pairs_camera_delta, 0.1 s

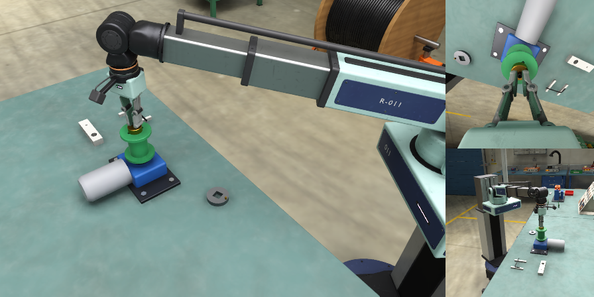R -220 -72 951, 0 75 66, -88 -31 36, 9. Base. Camera 755, 0 -75 -66

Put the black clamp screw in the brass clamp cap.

position x=+1 y=+3 z=-2 rotation rx=-0.4 ry=+26.0 rz=+22.7 grip=-8 | base forward=+0 left=+0 turn_left=+0.0
